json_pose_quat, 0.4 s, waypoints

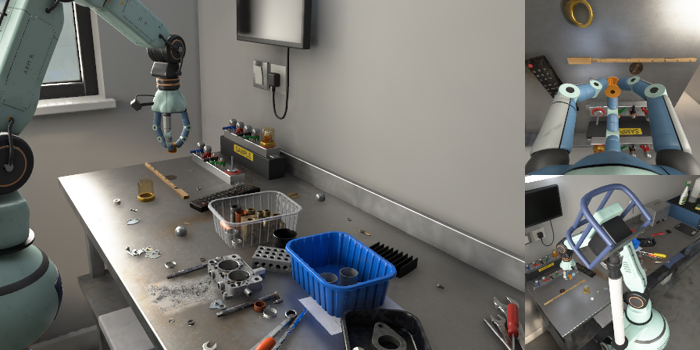R 403 183 122, 0 1 -100, 51 86 1, 19, tips 0 -16 147, 15 9 146, -16 10 146. Base. Camera -55 -1033 488, 49 80 -34, 85 -52 1
{"arm": {"position": [0.403, 0.183, 0.122], "rotation": [0.002, -0.262, -0.965, -0.004], "gripper": 0.019, "thumb": [0.000, -0.016, 0.147], "index": [0.015, 0.009, 0.146], "middle": [-0.016, 0.010, 0.146]}, "base": [0.000, 0.000, 0.000]}

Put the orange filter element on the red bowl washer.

{"arm": {"position": [0.558, 0.137, 0.111], "rotation": [-0.003, -0.263, -0.965, -0.003], "gripper": 0.004, "thumb": [0.000, -0.011, 0.144], "index": [0.008, 0.004, 0.143], "middle": [-0.009, 0.006, 0.143]}}
